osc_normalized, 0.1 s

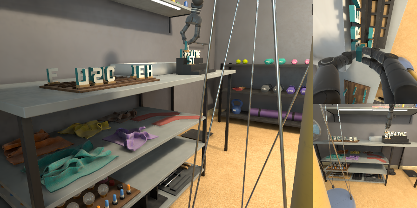R 663 -600 1019, 21 3 -98, -97 -13 -21, 12, tips 0 -33 176, 15 1 172, -15 1 172. Base. Camera -118 645 906, 64 -74 -21, -76 -65 -2

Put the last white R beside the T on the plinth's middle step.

[-0.004, -0.170, -0.023, 0.001, -0.006, 0.003, 1.00, 0.000, 0.000, 0.000, 0.000, 0.000, 0.000, 0.000, 0.000, 0.000, 0.000, 0.000, 0.000]
